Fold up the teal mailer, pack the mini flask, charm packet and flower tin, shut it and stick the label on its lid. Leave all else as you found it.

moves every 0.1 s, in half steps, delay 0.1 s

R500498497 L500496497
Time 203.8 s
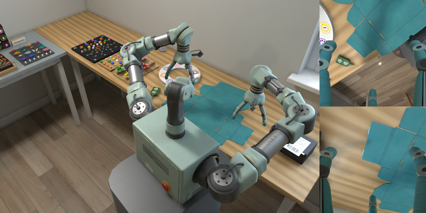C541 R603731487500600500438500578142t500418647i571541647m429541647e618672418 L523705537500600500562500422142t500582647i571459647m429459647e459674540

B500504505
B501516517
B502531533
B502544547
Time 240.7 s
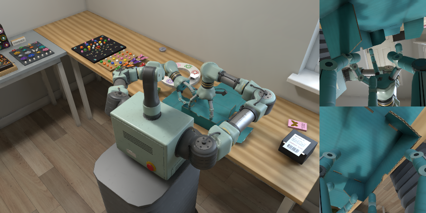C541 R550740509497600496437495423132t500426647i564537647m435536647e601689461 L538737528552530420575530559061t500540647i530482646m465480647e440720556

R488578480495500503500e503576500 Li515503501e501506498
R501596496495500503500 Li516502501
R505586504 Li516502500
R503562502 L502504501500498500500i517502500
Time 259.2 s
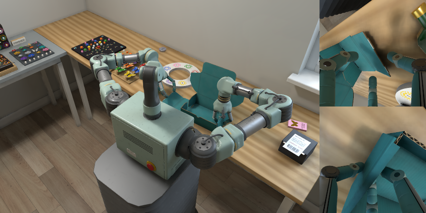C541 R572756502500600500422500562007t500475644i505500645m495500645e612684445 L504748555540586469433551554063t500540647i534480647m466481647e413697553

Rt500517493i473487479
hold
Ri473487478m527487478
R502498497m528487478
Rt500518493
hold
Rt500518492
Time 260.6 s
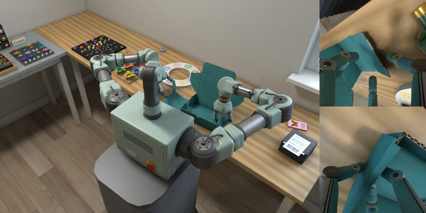C541 R573756501500600500422500562007t500476645i505500646m495500646e612684444 L505750555540586469433551554053t500536646i529483646m471483646e413698554

L520524480498502499500t500499501i502499501m498499501e518510506
L540512465495500493500e524512509
L546488460490500487500
L533460470486500482500i501499500
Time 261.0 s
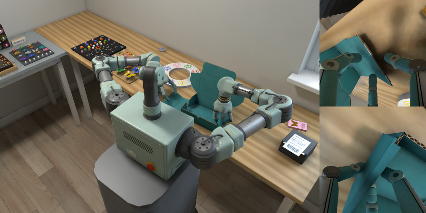C541 R573755501500600500422500562007t500476645i505500646m495500646e612684444 L508755553541585467434553554051t500534647i529483646m471484647e416699554

L517438485481500475500
L506432492475498470500
L505436494472500465500t500500499
Ri472487477 L506438492470500464500
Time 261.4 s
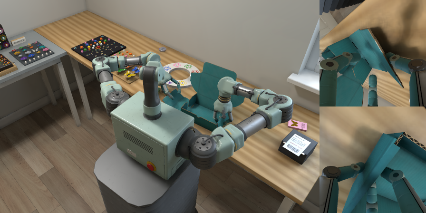C541 R573756501500600500422500562007t500476645i505500646m495500646e612684444 L513747549552575459442566547054t500535647i530482647m470483647e414701554

L511442489473500466500
L519446482480500474500
L524448479486500482500
L528450474490500487500
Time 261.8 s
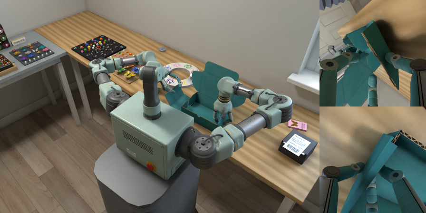C541 R573756501500600500422500562007t500475645i505500645m495500646e612684444 L515736547565556448456583535054t500536646i530482647m470483647e411703552

L537448466490500487500
L554446454488500486500t500498500
L568450442487500485500
R500498497 L574460438487500485500
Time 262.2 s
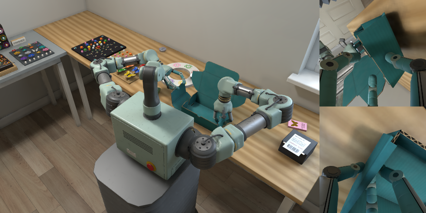C541 R573756501500600500422500562007t500475645i505500645m495500646e612684444 L523726541569546444464589529054t500536646i530482647m470483647e415704554

L558476449490500487500
L533486467
L497498498502500501500t500499500
L458508531510500510500
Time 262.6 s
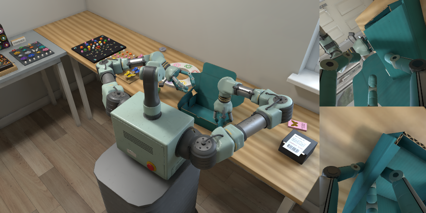C541 R573756501500600500422500562007t500476645i505500645m495500646e612684444 L532722534572538442470592524053t500535646i530482647m470483647e420706555

L428518556515500517500
L414526567516500518500
L409532571512500517500
L406536574510500513500t500501500
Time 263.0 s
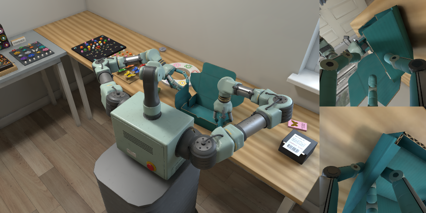C541 R573756501500600500422500562007t500476645i505500645m495500646e612684444 L522725541569547445463588530053t500534646i530482647m470483647e414703553

L417538564512500514500
L440544544517500521500
L463546527522500527500
L476548517524500531500
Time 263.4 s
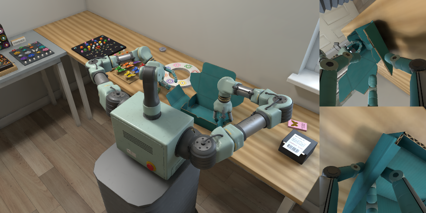C541 R572756501500600500422500562007t500476645i505500645m495500646e612684444 L507734554563559450454581537054t500535646i530482647m470483647e407701551

Rt500518492 L484550510525500533500e520484510
L494556501527500534500e527482514
L503560492528500535500e539484518
L510562490530500536500e544492519
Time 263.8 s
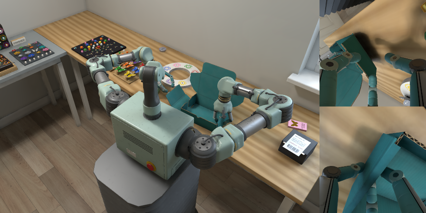C541 R573756501500600500422500562007t500476645i505500645m495500646e612684444 L504744556550577460440564548054t500535646i530482647m470483647e410698552

L513552487525500530500
L517540485518500519500
L514524485
hold
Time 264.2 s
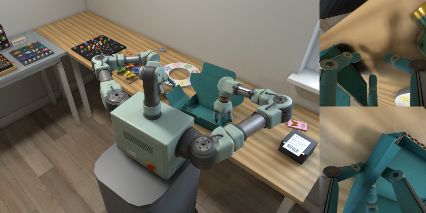C541 R573756501500600500422500562006t500476644i505500645m495500646e612684444 L506754555536589471431546556054t500535646i530482647m470483647e416698555

hold
hold
L507492491490500487500
L512490484478500473500
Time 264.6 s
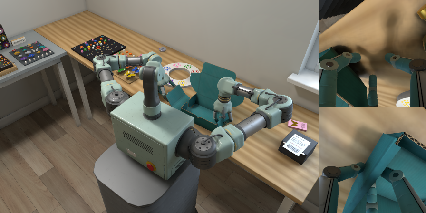C541 R572756501500600500422500562006t500476644i505500645m495500646e612684444 L506755554536589472431546556054t500535646i530482647m470483647e416698555

L515488481467500461500
L518484481465498457500
L527478475466498458500
L537470468471498462500
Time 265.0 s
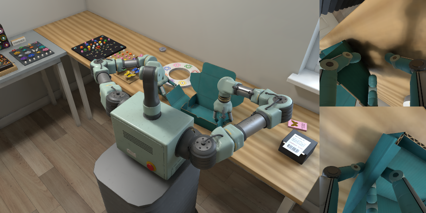C541 R572756501500600500422500562006t500476644i505500645m495500646e612684444 L510752550556570455445572544054t500535646i530482647m470483647e411705552

L549462460478500470500
L557456453484500478500
L563454445
L568458442
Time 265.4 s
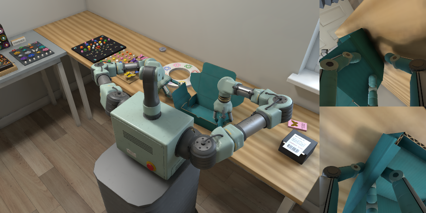C541 R573756501500600500422500562006t500476645i505500645m495500646e612684444 L518746544565556449456583535053t500535646i530483646m470483647e412708552

L570468440508500509500m500499500
Ri471487477 L568476442517500521500
L559486447527500534500
L550494455534500542500m499498500
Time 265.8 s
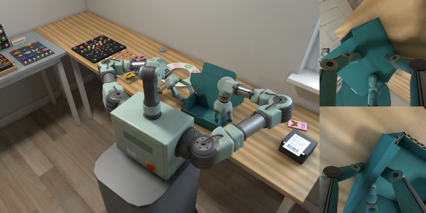C541 R573756501500600500422500562007t500475645i505499646m495499646e612684444 L531741534560565453449576541052t500535646i530483646m471484646e426704557

Re498500503 L538506464539500551500e624416523
Rm529487476 L531518473546500559500m498497500
L522530482551500565500i502499501m499498500
L517536485553500565500
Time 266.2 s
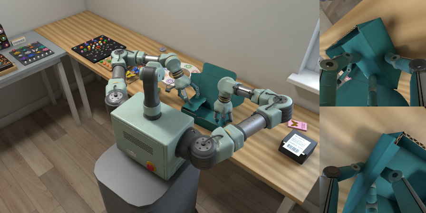C541 R573756501500600500422500562007t500476645i505499646m495499646e612684444 L536743530539587469432550554054t500535646i529482646m469482646e441693560

L513542487553500565500m500501500
L510544490552500561500
L505542494543500552500i501502500
L502536497533500539500i501503500
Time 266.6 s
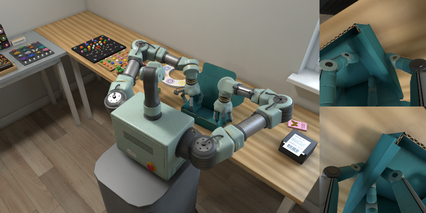C541 R573756501500600500422500562006t500476645i505499646m495499646e612684444 L538752528499600501422499563056t500535646i531481647m469482646e475677554

Rt500518491i471487476 L500522497518500522500
L498510499i499502500
L497500500503500502500t500496499i494504499m505503499
Lt500492498i490506497m509505498
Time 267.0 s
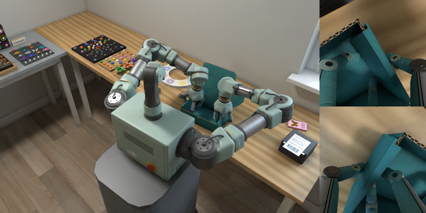C541 R573756501500600500422500562006t500477644i505499646m495499646e612684444 L538754529489599509423486562054t500535646i530482647m470483646e482675551

Rt500518492 L498498499
Lt500494499i495504499m504503499
L500498497t500496499i500501500m500501500
Lt500497500i502500501m498499501
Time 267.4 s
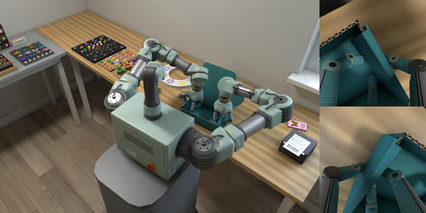C541 R573756501500600500422500562006t500476645i505499646m495499646e612684444 L537755529489599510423485562043t500533646i523486645m477486645e483675551

Lt500498500m497499501
L498498499492500491500t500491498i494504498m506504498
L498498499483500479500t500482494i484510493m517510493
L497498500482500478500t500475490i476515487m524514487
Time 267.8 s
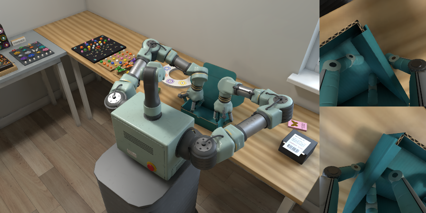C541 R573756501500600500422500562006t500476645i505499646m495499646e612684444 L538754529491599507423489562039t500532646i521487644m478487644e482675551

Li482511489
Rt500519491 L502498497495502493500t500476491i487509493m513508493
R494496501502500501500 Lm508506496
hold
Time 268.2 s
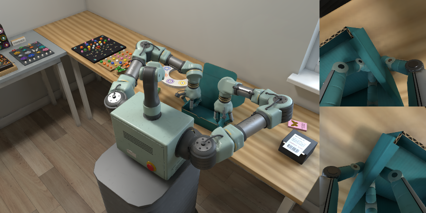C541 R573756501500600499422501562008t500475645i505497645m495497645e612684444 L537754529499600501422499563009t500524645i506496638m494496638e474679554

Ri471489477 Lm509505495
R493496502 Lt500479490
hold
Li491505494
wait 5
L502500494
L501502496
L498504499
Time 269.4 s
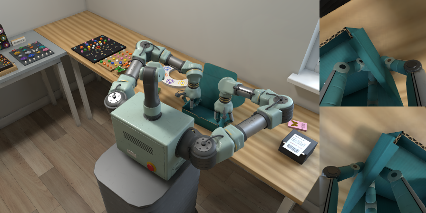C541 R573756501500600500422500562009t500475645i505497645m495497645e612684444 L537754529499600501422499563009t500524645i506497638m494497638e474679554

L496506499
L494506501
L494508501
L494508501
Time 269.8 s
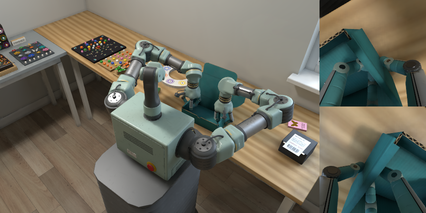C541 R573756501500600500422500562009t500475645i505497645m495497645e612684444 L537754530500600501422499563008t500521644i506495639m494495639e473679555

hold
hold
Lt500483492
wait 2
L498502499
L498498499
L498496499
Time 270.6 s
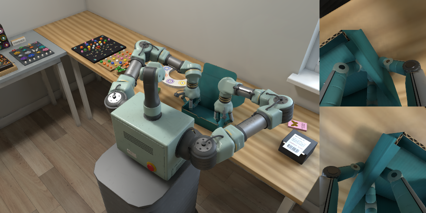C541 R573756501500600500422500562008t500475645i505497645m495497645e612684444 L536755530500600501422499563008t500520644i506494639m494495639e473679555

L500492497
L500490497
Lt500480491i488509492m512509492
L501494496
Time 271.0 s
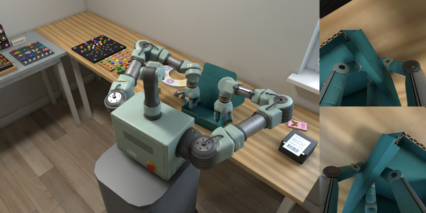C541 R573756501500600500422500562008t500475645i505497645m495497645e612684444 L536754530500600500422499563008t500520644i506494639m494494639e472678555

hold
Lt500480490
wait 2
Lt500486494i492506494m508506494
L505498494t500497499i498502499m502502499
Lt500501500i501499500m499499500
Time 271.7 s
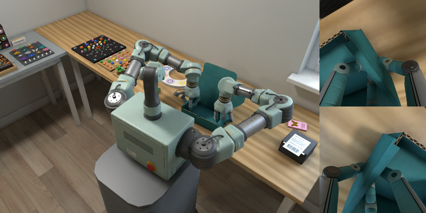C541 R573756501500600500422500562008t500476645i505497645m495497645e612684444 L536754530500600500422499563009t500521646i506495640m494495640e472678555

L506498492t500502499i502498500m498498500
L505498494t500501499i503498500m497498500
L505500494t500502499i507497501m493497501
L501504496t500504499i514494504m486494504
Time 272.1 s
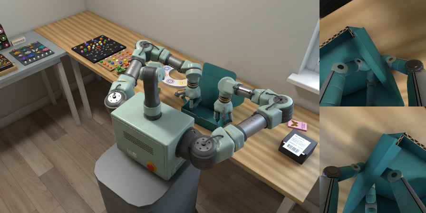C541 R573756501500600500422500562007t500476645i505497645m495497645e612684444 L537754529500600500422499563020t500529646i509492641m491492641e474679555

L500508497t500504500i518493506m482493506
L498510499i518493505m482493505
L498510499t500501500i514495503m489496503
L498506499t500498499i499502500m502502500
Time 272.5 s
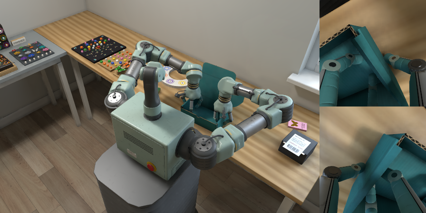C541 R573756501500600500422500562007t500477644i505497645m495497645e612684444 L537755529500600500422500563051t500533646i529483647m471484647e474680555

Rm530488477 Lt500491498i485508496m514508496
Lt500484495i474514490m524514490
Lt500478492i472516485m527516485
Rm530489476 Lt500486494i487508493m513508493
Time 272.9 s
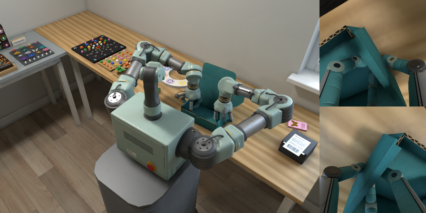C541 R573756501500600500422500562007t500477645i505497646m495497646e612684444 L537756529499600500422499563021t500527645i511493641m488493641e474680555

Lt500490498i500501502m501501502
L504496495t500496499i505496505m495496505
Lt500498500i507495505m493495505
Lt500499500i508496504m493496504
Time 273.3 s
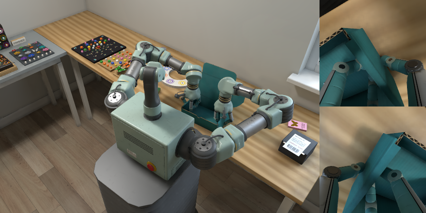C541 R573756501500600500422500562008t500476645i505497646m496497646e612684444 L537756529499600501422499563017t500526646i510494642m490494642e474680555

Lt500499500i507497503m493496503
Lt500499500i505498502
Li504498502m496498502
Lt500499499i504498501m496498501
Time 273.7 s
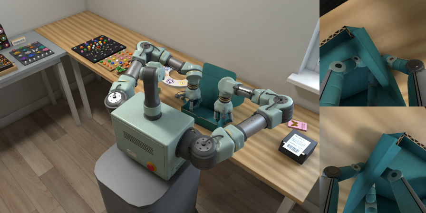C541 R573756501500600500422500562008t500476645i505497646m496497646e612684444 L537756529499600501422499563028t500529647i516490645m484490645e474680555

Lt500499500
Li503499501
Lm498499501
hold
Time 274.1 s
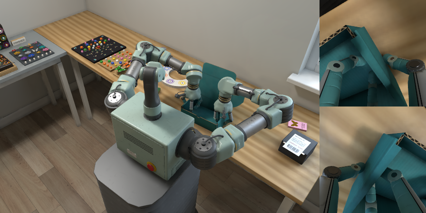C541 R573756501500600500422500562008t500476645i505497646m496497646e612684444 L537756529500600501422499563035t500530647i519488646m481488646e474680555

Lt500492497i494504497m506504497
Lt500484494i484510492m517510492
Lt500476489i475515484m525515484
Lt500477489
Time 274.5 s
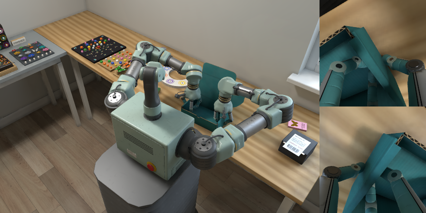C541 R573756501500600500422500562008t500476645i505496646m496496646e612684444 L537756529499600501422499563018t500527646i510493641m490494642e474680555

Rt500519491 Lt500477490i487508491m514508491
Lt500481492i487505493m513505493
hold
Lm513504492
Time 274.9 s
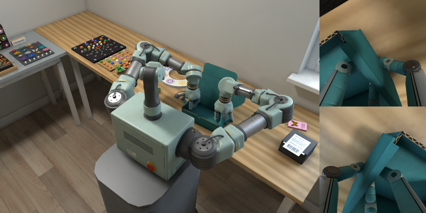C541 R574756501500600500422500562009t500475645i505496645m496496646e612684444 L536756530499600501422499563005t500521645i505500639m494500639e474680555

Lt500480491i486505492m515505491
Lt500479490i485505491
hold
Lm515505490
hold
L504496495
L502494497
hold
L500494497
hold
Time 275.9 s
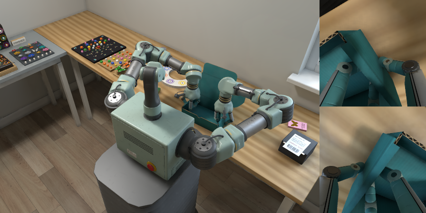C541 R573756501500600500422500562009t500475645i505496645m496496646e612684444 L536756530499600501422499563005t500520645i505500640m494500640e473680555

hold
hold
L502496497
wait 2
R494498501 L502498497
R496500499 L502502497
R496502499 L502504497
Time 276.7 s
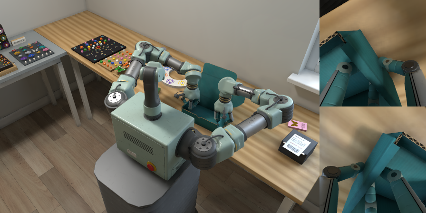C541 R573756501500600500422500562009t500475645i505496645m496496646e612684444 L536756530499600501422499563004t500520645i505500640m494500640e473680555

R497504498 L502504497
hold
L502504497
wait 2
R496504499497500498500 L504504495507500508500
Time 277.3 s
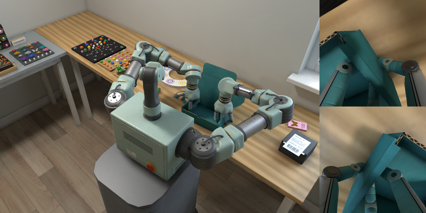C541 R573756501500600500422500562008t500476645i505496645m496496646e612684444 L536757530499600501422499563004t500520645i505499640m495499640e473680555

R496504499495500493500 L505506494515500517500
R496504499492500491500 L505506494520500523500
R496504499492500491500 L505506494520500526500
R496504499493500492500 L504506495514500518500
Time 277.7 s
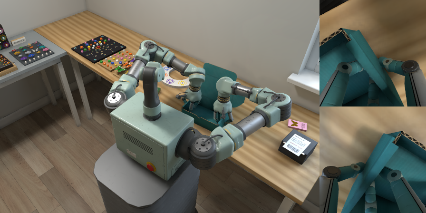C541 R573756501504600497422505562008t500476645i505496645m496496646e611683446 L536757530490599509423487562004t500520645i505499640m494499640e479678553

hold
L502502497503500502500
hold
hold
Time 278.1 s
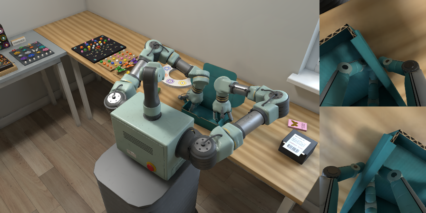C541 R573756501507600495422509562009t500476645i505496645m496496646e609681448 L536757530484598513424479561004t500520645i505499640m494499640e485676550

Rt500517493i473491480m527491479 Lt500482491i488505492m513506491
R497504498t500514495i476493484m524493484 L502504497t500485493i491503495m510503494e507500498
R497506498t500512496i479495487m521494487 L502506497t500488494i494502497m507502496
Rt500510497i481496489m519496489 Lt500490496i496501499m505501498
Rt500509497i482497490m518496490 Lt500491496i497500499m504500499
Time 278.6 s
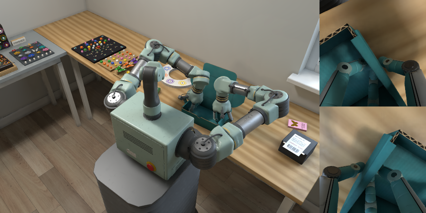C541 R573756501508600495422509562009t500475645i505496646m495496646e609681448 L536758530484598514424478561006t500520645i506499641m494499641e486675549

Rt500508497i483497491m517497490 Lt500492497i498500499m503500499
Rt500507497i484498491m516497491 Li498499499m502499499
Rt500506498i485498492m515498492 Lt500493497i498499499
Lt500493498i499499500
